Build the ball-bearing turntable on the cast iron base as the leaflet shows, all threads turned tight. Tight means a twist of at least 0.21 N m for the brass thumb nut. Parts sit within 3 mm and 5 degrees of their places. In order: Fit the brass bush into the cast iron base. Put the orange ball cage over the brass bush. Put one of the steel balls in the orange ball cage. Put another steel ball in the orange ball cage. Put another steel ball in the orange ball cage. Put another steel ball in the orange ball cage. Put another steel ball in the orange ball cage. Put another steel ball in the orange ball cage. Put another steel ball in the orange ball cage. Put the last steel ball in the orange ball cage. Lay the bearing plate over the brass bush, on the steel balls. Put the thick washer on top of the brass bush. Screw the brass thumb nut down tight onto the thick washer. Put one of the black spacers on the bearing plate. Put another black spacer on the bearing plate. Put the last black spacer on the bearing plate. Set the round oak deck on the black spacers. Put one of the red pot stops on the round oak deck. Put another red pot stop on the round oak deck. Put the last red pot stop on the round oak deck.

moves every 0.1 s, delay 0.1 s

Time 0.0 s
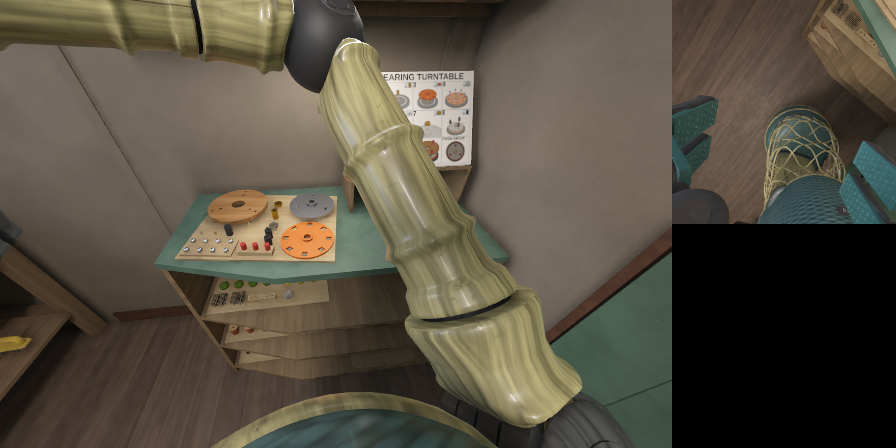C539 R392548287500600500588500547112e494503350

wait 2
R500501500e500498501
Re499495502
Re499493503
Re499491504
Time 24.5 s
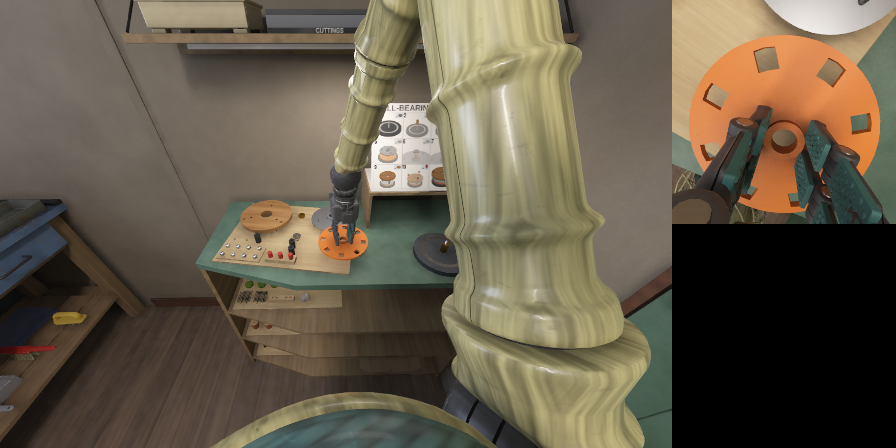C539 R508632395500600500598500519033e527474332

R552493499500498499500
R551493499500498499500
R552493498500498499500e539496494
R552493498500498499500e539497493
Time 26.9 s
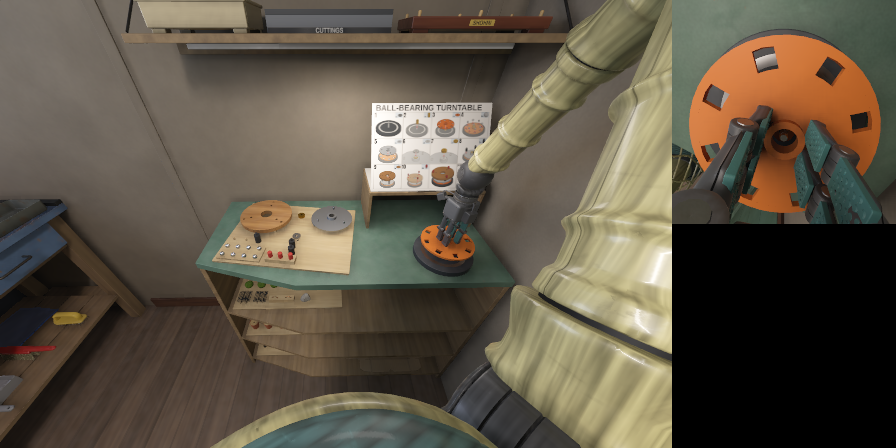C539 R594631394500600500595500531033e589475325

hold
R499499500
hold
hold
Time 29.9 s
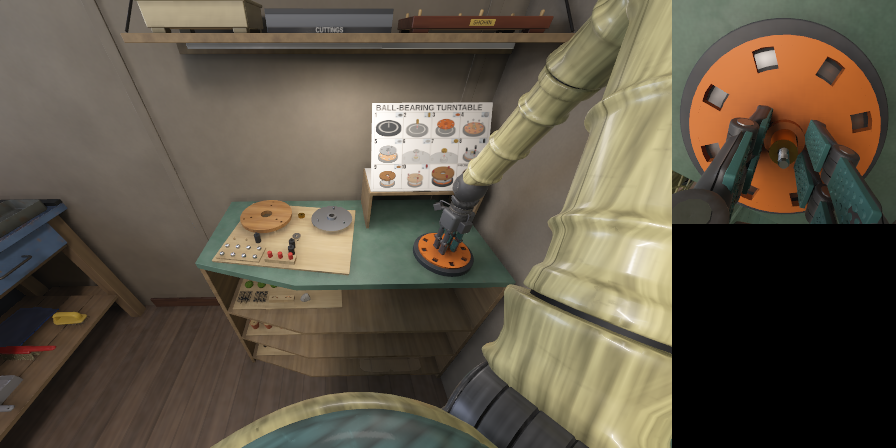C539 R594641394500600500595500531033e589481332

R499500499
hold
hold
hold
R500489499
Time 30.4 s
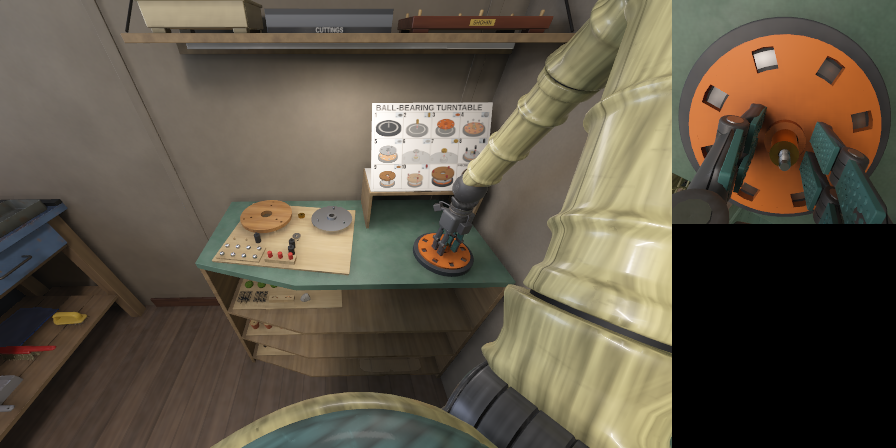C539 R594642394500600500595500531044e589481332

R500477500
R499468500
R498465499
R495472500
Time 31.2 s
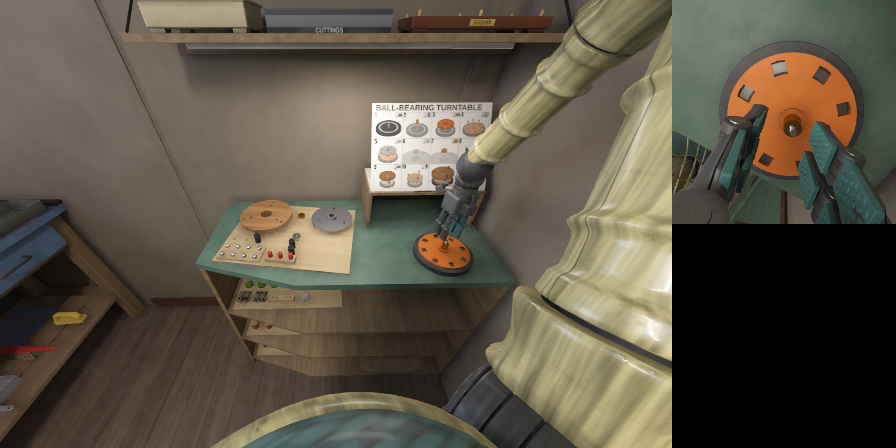C539 R589624394500600500595500530041e584471320

R453497500
R449500501500502501497e472496506
R448501501500503501494e470498508
R447502501500503500500e468498508
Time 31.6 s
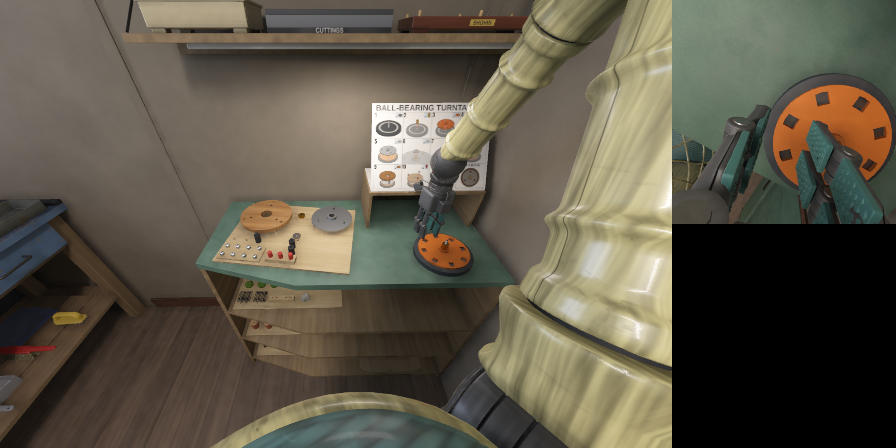C539 R570622394500600500596500527036e572469322

R446502500500502500500e466499508
R446502501500502501500e466500507
R447503501500502501495
R448503501500503501500
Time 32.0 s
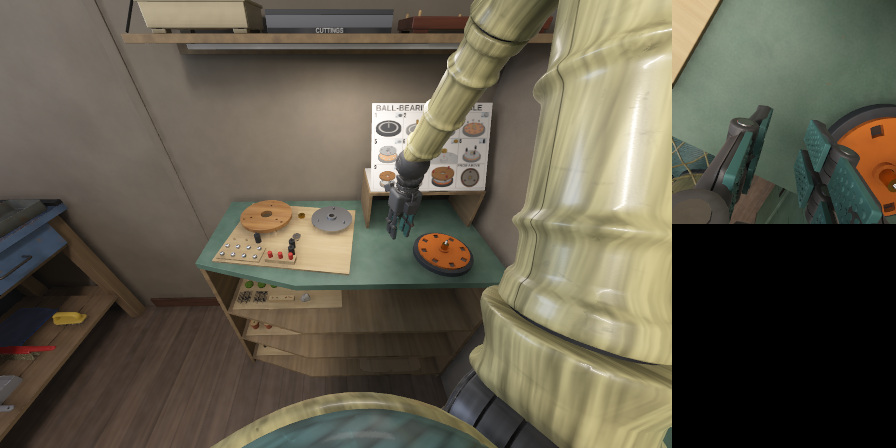C539 R547624394501600500597499524033e556468326

R447502501500503501497
R447502501500502501500
R447502502501502501500
R447502502501502501500
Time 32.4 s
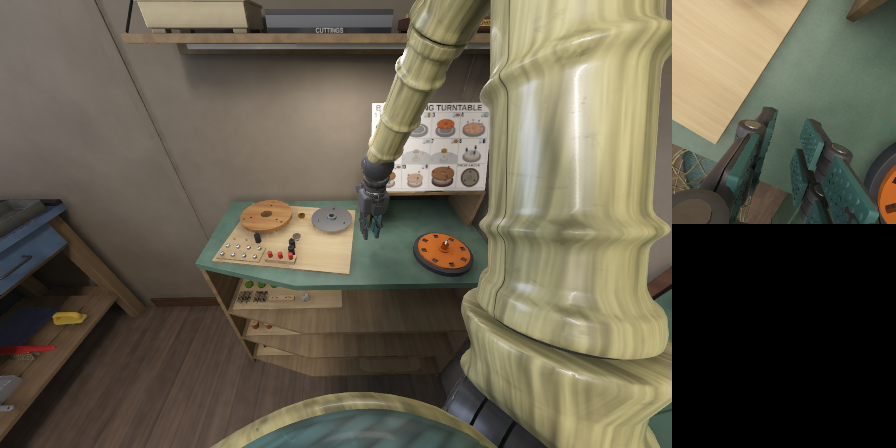C539 R524625395501600500598499520025e539469328

R447502501500503501500
R447502501
R447502501500502501500
R447502502500503501500
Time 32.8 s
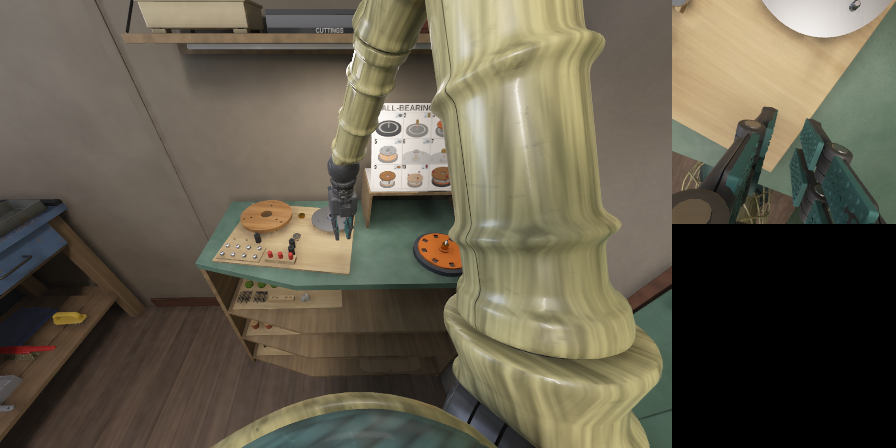C539 R501627395501600500599499516025e523472328

R447502502
R447503501500502501500
R447503501500503501500
R447502501
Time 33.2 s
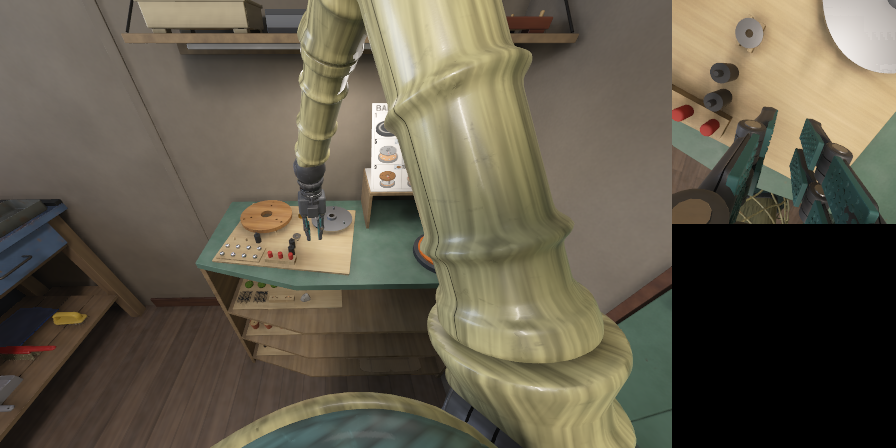C539 R478628395500600500599500513025e507476327

R447502501501502500500
R448503501500503500500
R449503501500503501500
R452504501500502501500
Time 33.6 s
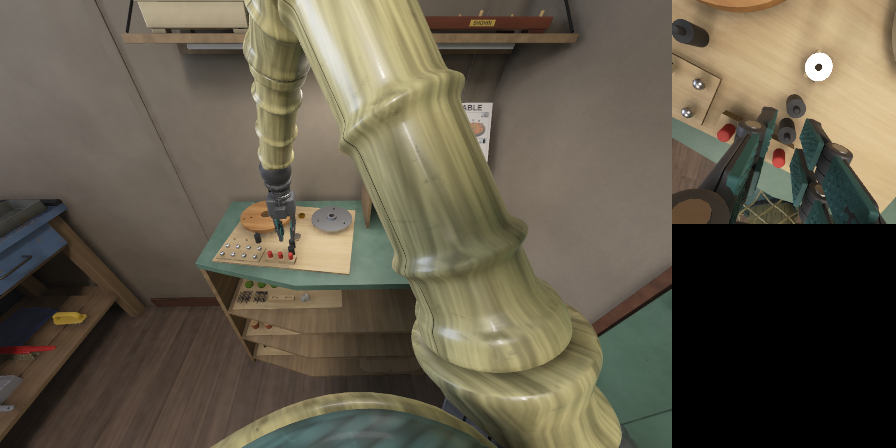C539 R455629396501600500600499509025e491482325

R459505501
R466506501500501501500
R474508501501502501500
R483509501
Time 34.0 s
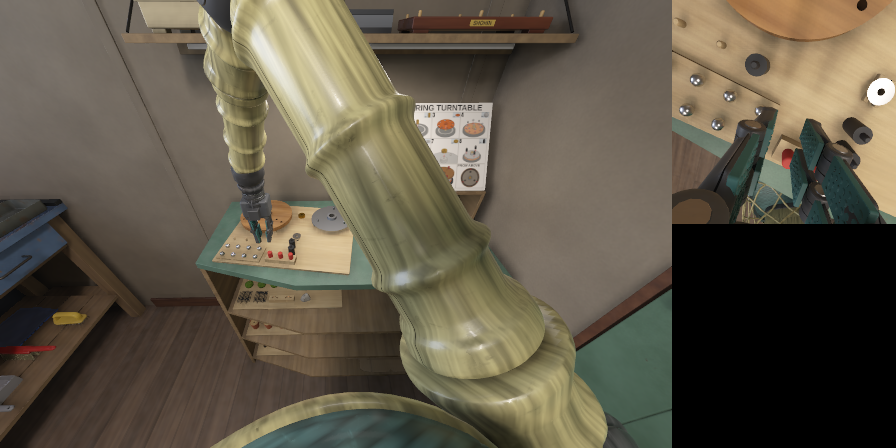C539 R436632396500600499600500506025e480488324

R490509500
R496505500
hold
hold
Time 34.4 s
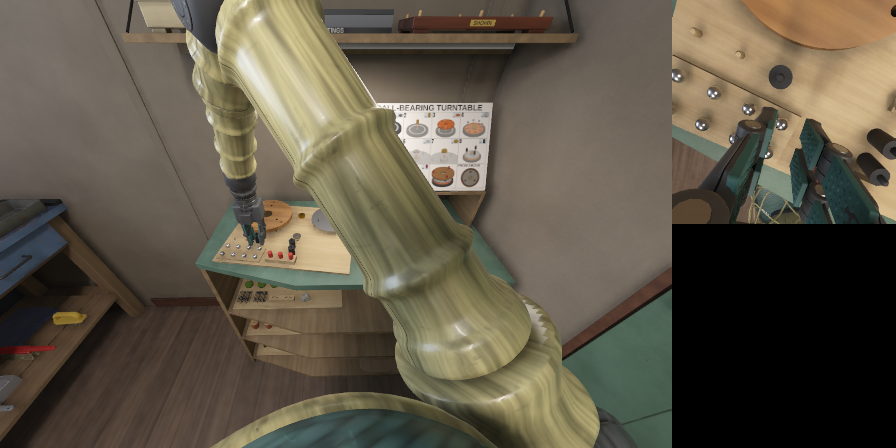C539 R431635396500600500600500505025e476492324

hold
R498506500
R497513501
R498518501
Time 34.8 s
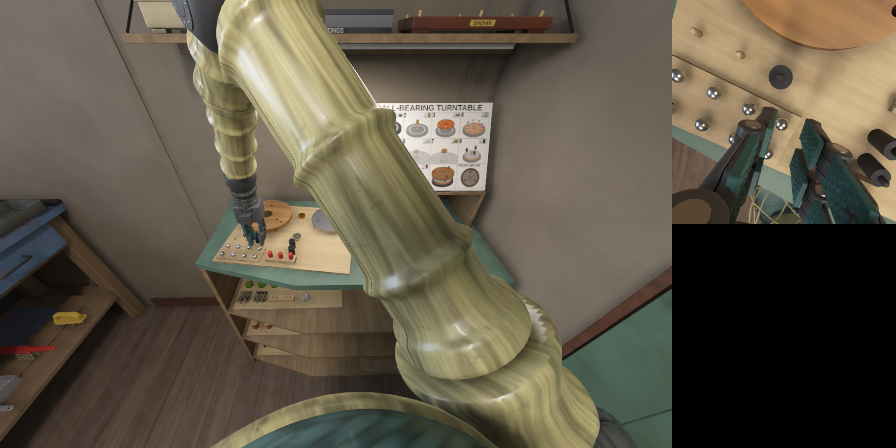C539 R431636396500600500600500505025e476492325

R500519500
R501516499
R500511499500500500500
R500505500
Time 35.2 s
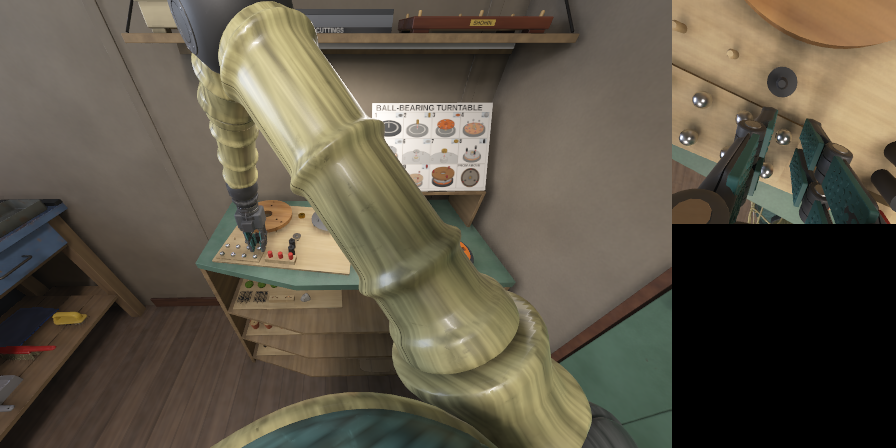C539 R430644396500600500600500505025e474497328

R500501500
R500500500500500500475
hold
hold
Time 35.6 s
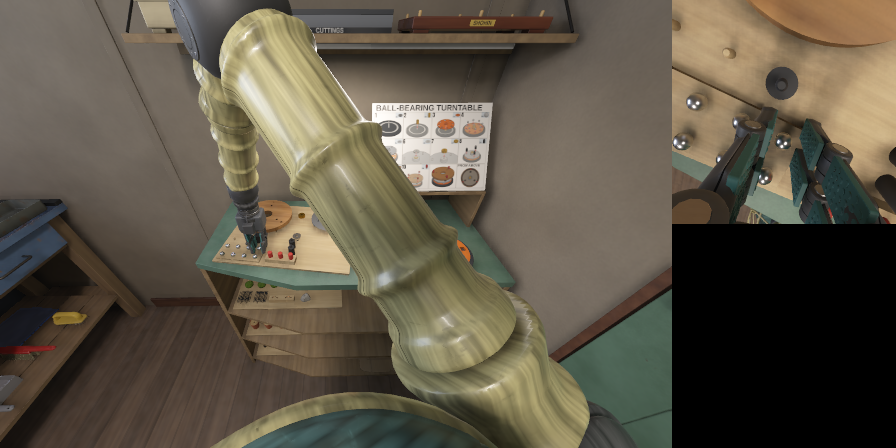C539 R430645396500600500600500505024e473498329

hold
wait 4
R501500500
hold
hold
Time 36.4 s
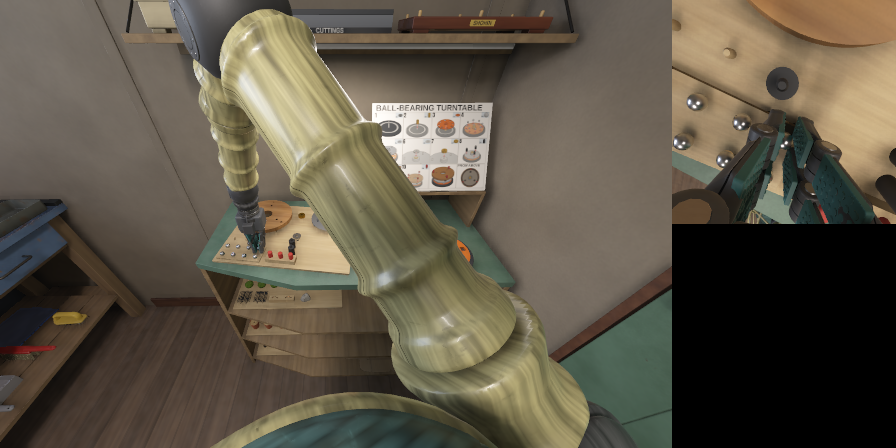C539 R430645396500600500600500505011e474498329

hold
R500494500
R501486500
R504478499
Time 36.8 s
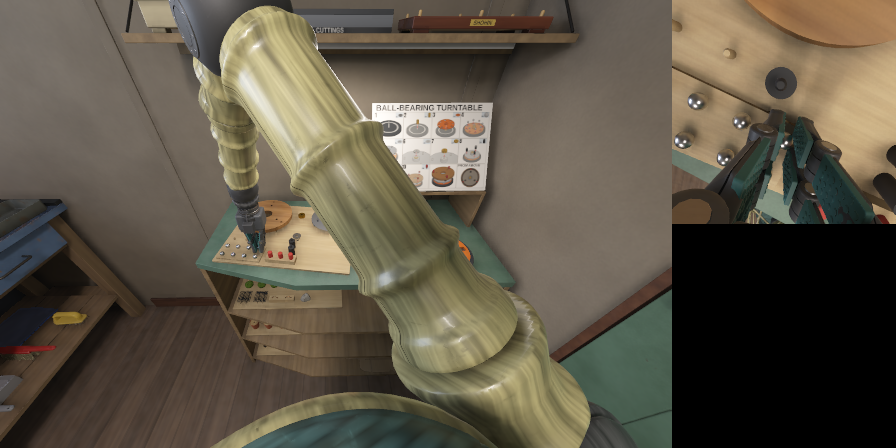C539 R430644396500600500600500505011e474497328

R509473499
R519475500
R530479500
R541485499
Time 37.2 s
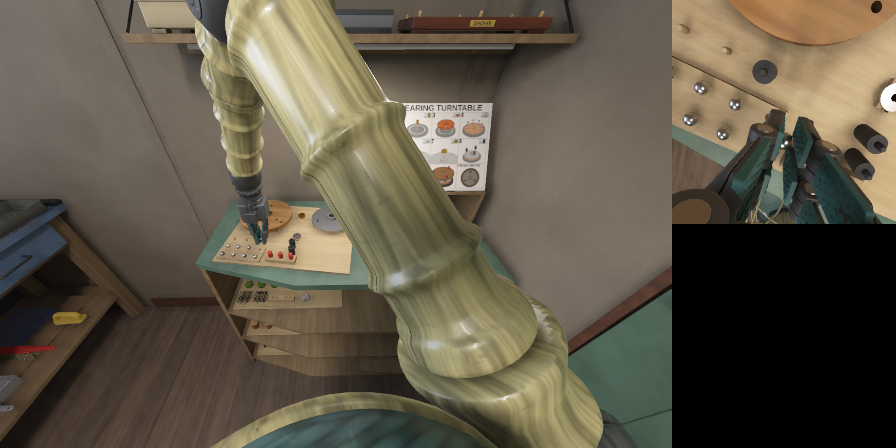C539 R437633396500600500600500505011e479490325

R549490499
R553495499
R554497499
R555498499
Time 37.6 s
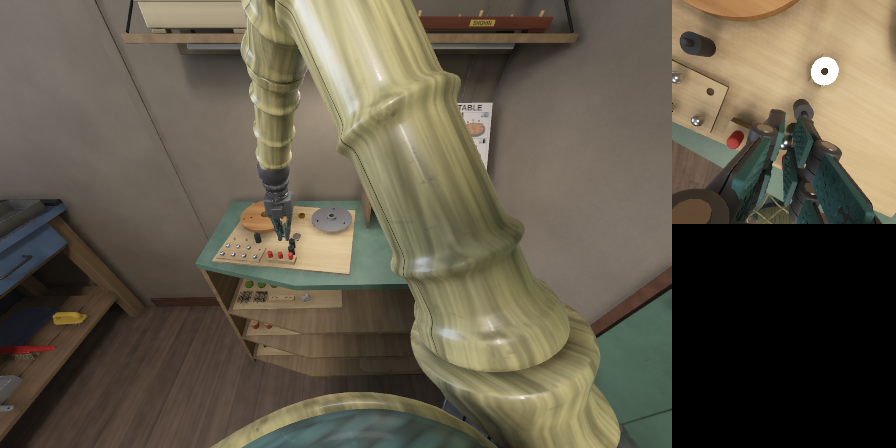C539 R458629396499600500600501505011e492481325

R555498499
R555499499
R555498499
R554498498
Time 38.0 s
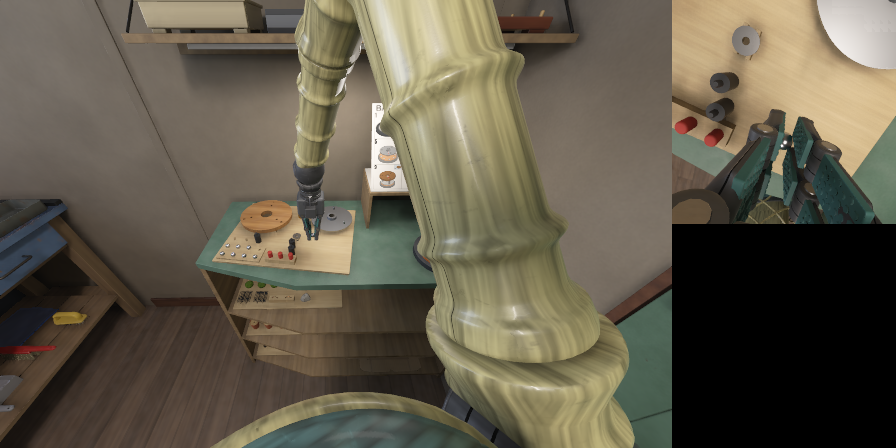C539 R482629396499600500600501505011e507476327

R554498499
R555498499
R555499499
R555499499
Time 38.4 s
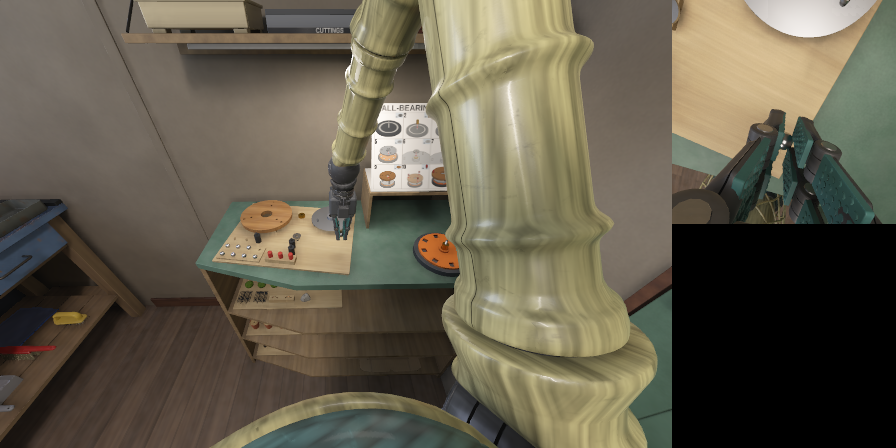C539 R506628396499600500600501505011e523472329

R555498499
R555498499
R555498499
R555498499
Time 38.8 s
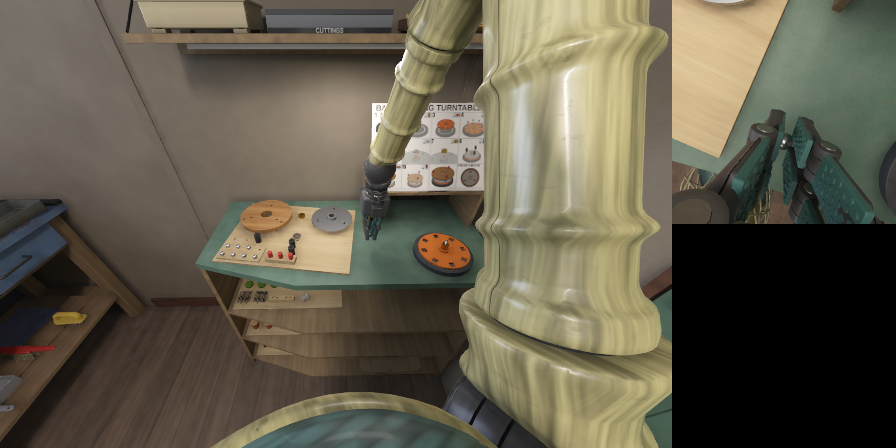C539 R531627395499600500600501505011e540470329

R554498499
R555498500
R555498500
R554498500
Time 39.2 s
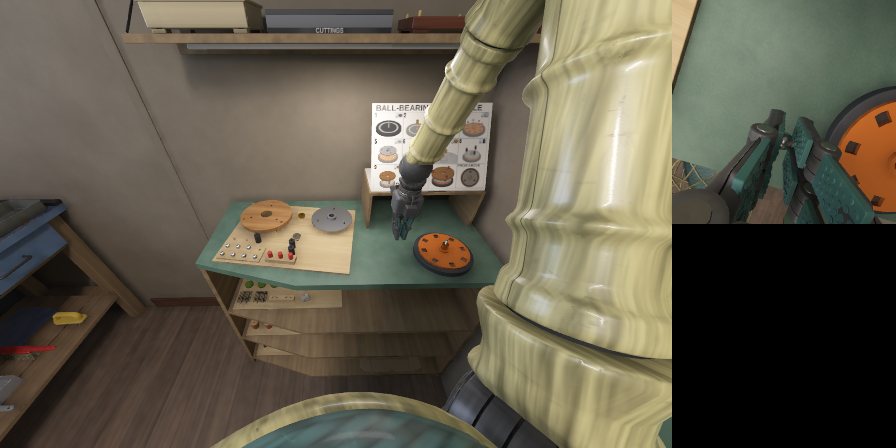C539 R555626395499600500600501505011e556470328

R555498499
R555498499
R555498499
R554498500
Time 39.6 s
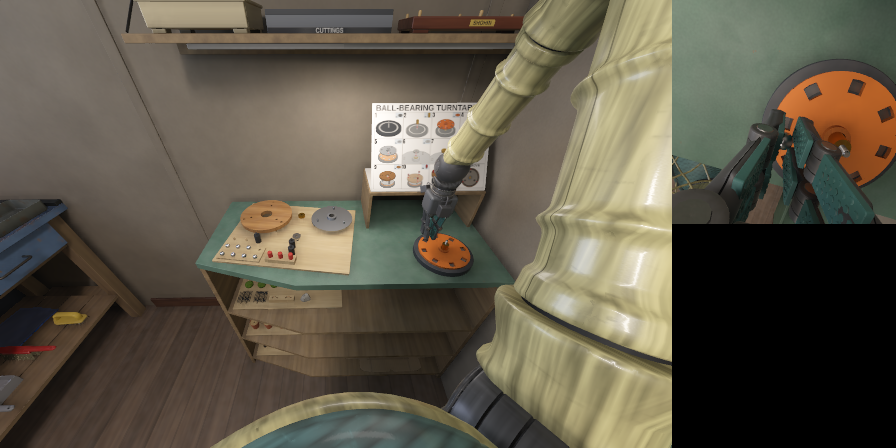C539 R579626395499600500600501505011e572471325

R553500500
R549503500
R543507499
R534512500
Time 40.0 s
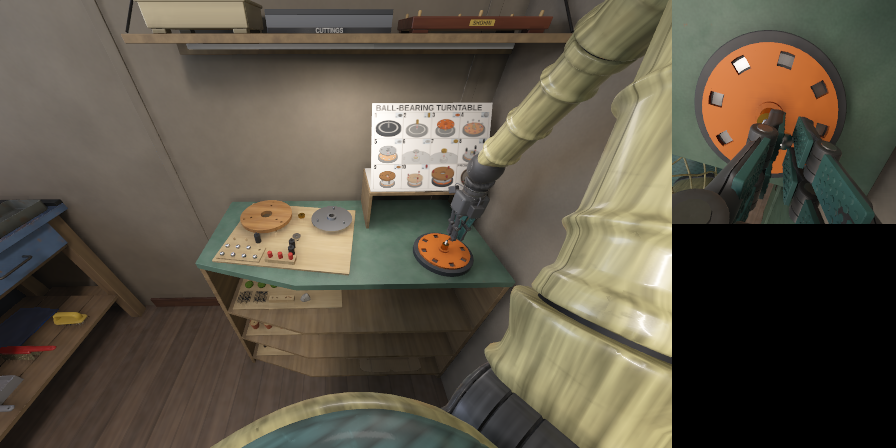C539 R601627395499600500600501505011e587474323

R525517500
R515520500
R508520500
R503512499500500499500
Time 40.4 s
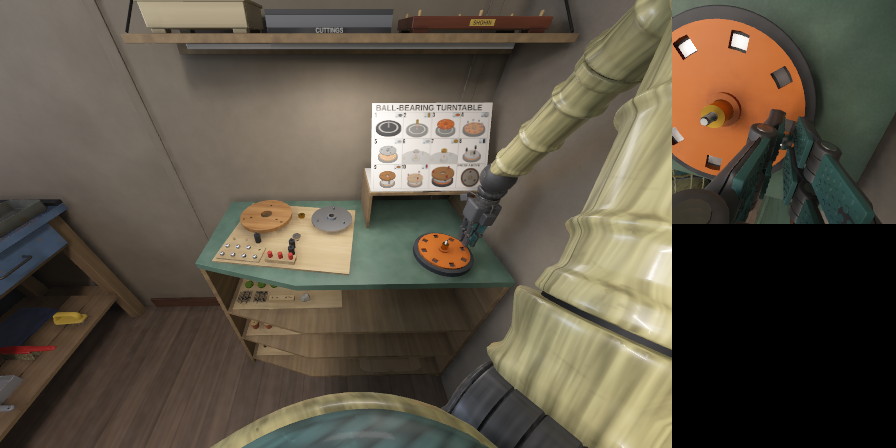C539 R611635395499600500600501505011e595479326

hold
hold
hold
R499500500
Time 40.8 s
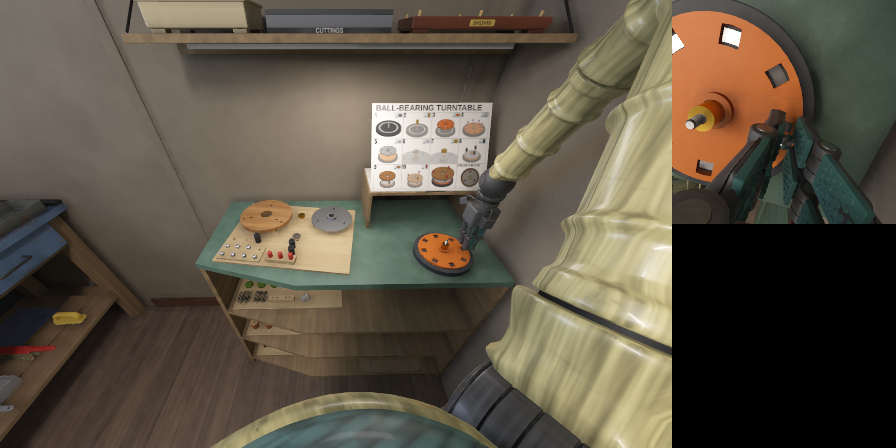C539 R612637395500600500600500505011e595481329

hold
R499500500
hold
hold
R499499500
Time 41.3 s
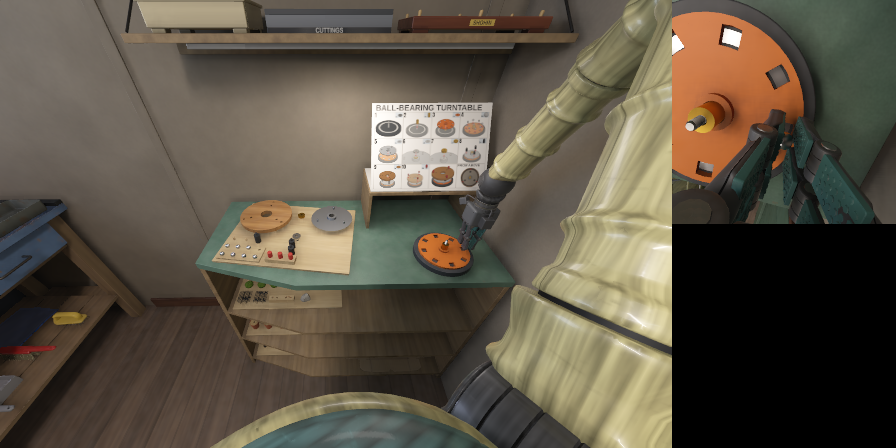C539 R611637395500600500600500505011e595481329

hold
R499503500
R499509500
R500512500
R500510500
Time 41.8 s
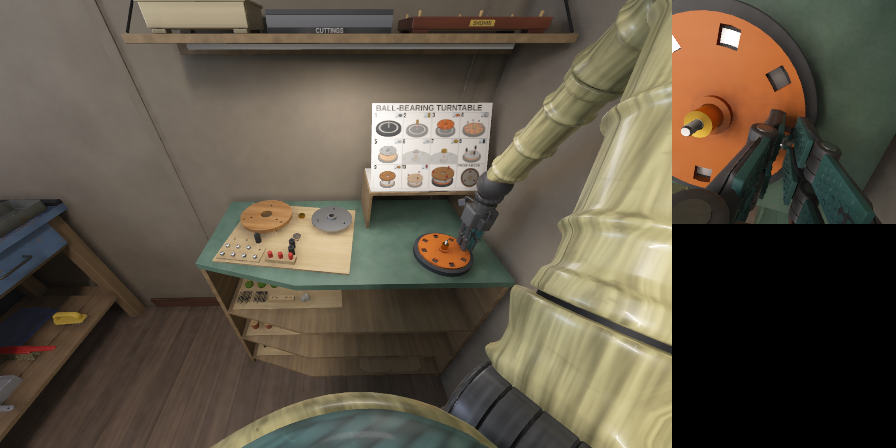C539 R611640395500600500600500505011e595482330

R499505500501500500510
R499500500
hold
hold
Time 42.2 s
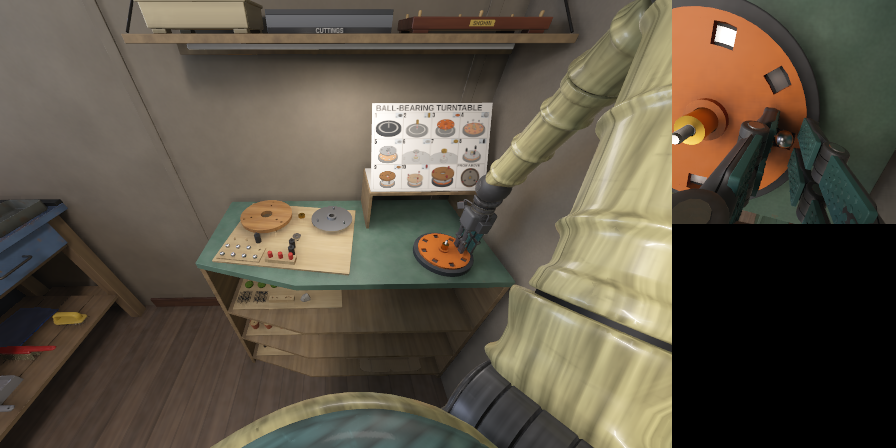C539 R611642395500600500600500505021e596483332

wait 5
R500499499
hold
hold
hold
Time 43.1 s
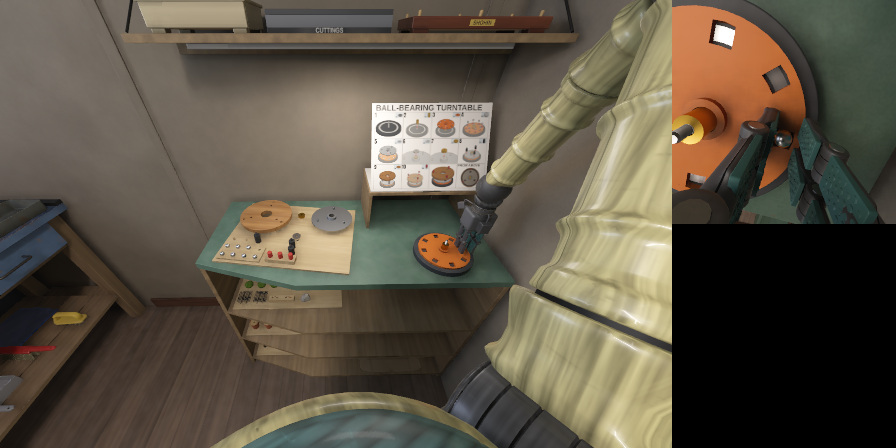C539 R611641395500600500600500505021e596483331

R499492500
R499483500
R495476499e496488485
R489474498e493486484
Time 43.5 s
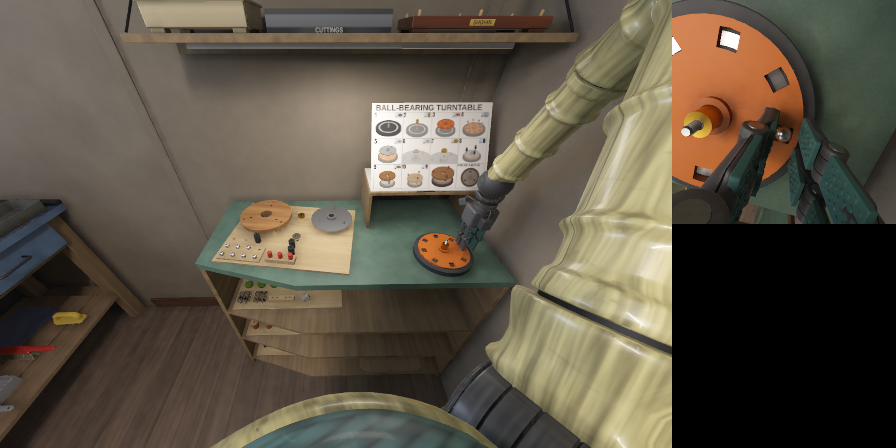C539 R611637395500600500600500505021e595481329

R480476499
R471481499
R460487499
R451492497499500500500
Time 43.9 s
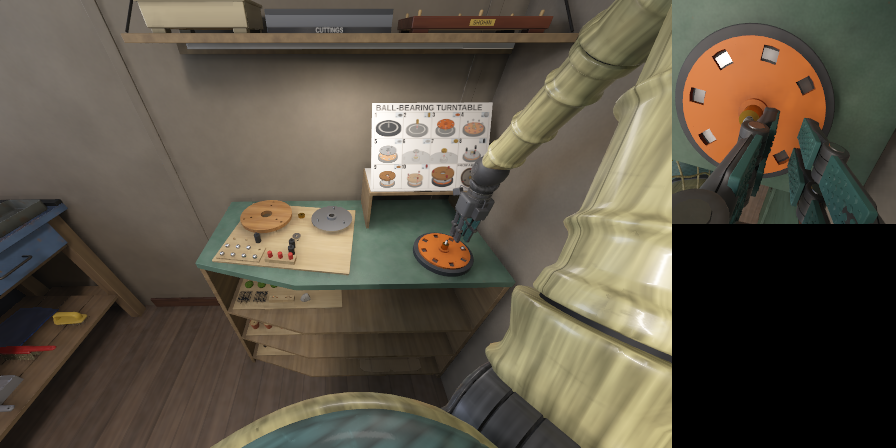C539 R601628395500600501600500505021e589475324

R447496497
R445499498
R445500498
R445501497
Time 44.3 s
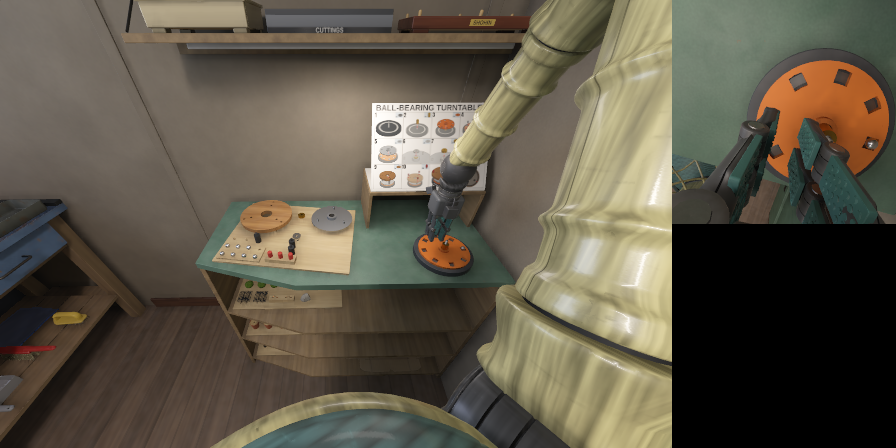C539 R578626393501600500600499505021e573471325

R445500497
R445500498500500501503
R445500498
R445501497
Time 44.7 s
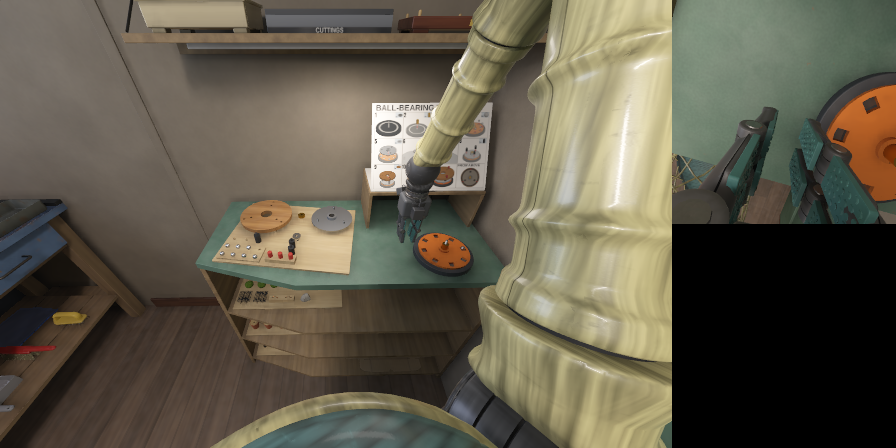C539 R554627392501600500600499505024e557469327

R445501498
R444500498
R444500498
R445500498
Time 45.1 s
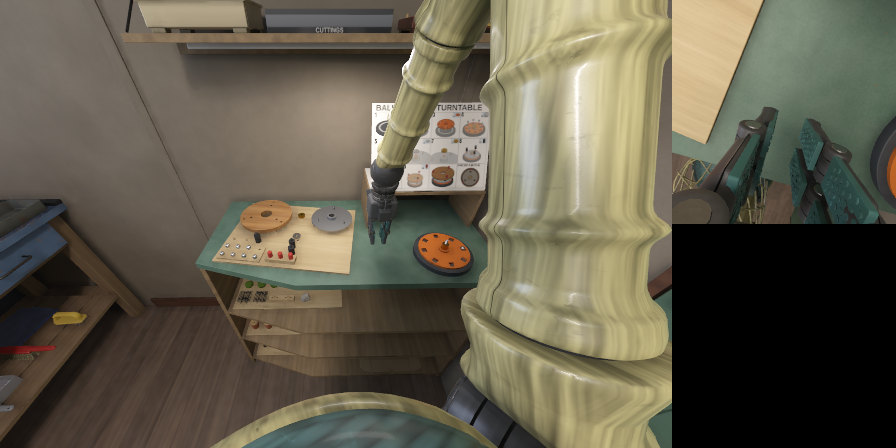C539 R530627391501600500600499505024e541469327

R445501498
R445500498
R445500498
R445500499
